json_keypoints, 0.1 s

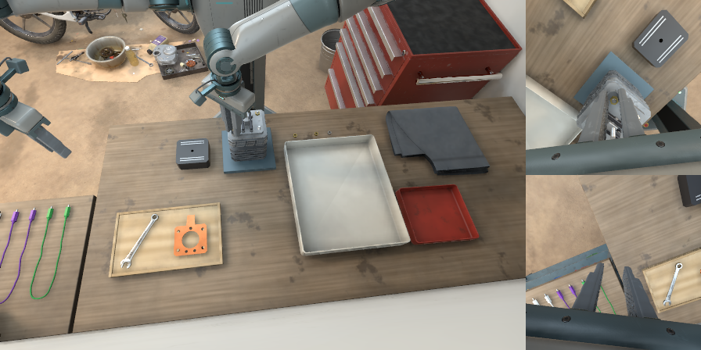R 558 -511 227, 0 0 -100, 52 85 0, 33. L 513 -61 185, 0 0 -100, -67 -74 0, 18. Base. Camera 973 -44 813, -43 7 -90, 12 99 2
{"right": {"points": [558.5, -511.5, 346.9, 544.6, -534.1, 226.9, 572.2, -488.8, 226.9]}, "left": {"points": [513.1, -61.4, 305.0, 500.4, -75.2, 185.0, 525.9, -47.0, 185.1]}, "base": [0.0, 0.0, 0.000]}

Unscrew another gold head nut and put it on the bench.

{"right": {"points": [558.5, -511.1, 346.8, 544.5, -533.9, 226.8, 572.1, -488.6, 226.7]}, "left": {"points": [509.5, -63.5, 304.6, 486.5, -68.3, 184.6, 532.5, -58.3, 184.6]}, "base": [0.0, -0.2, 0.000]}
